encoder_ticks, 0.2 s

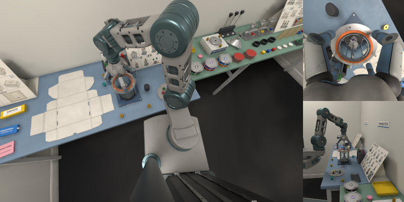R joints -8 -51 9 113 0 58 -46, 399 312 191, 0 0 -100, -26 96 0, 135, tips 0 -77 157, 77 0 157, 0 77 158, -77 0 158. Torso joints 588. Base. Camera -1 160 756, 40 -3 -92, -6 -100 0
1959,1467,2147,3337,2048,2707,1520,135,0,-77,157,77,0,157,0,77,158,-77,0,158,588,0,0,2048

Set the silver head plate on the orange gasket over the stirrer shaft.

1952,1475,2122,3305,2048,2765,1519,135,0,-78,157,78,0,157,0,77,158,-77,0,158,588,0,0,2048
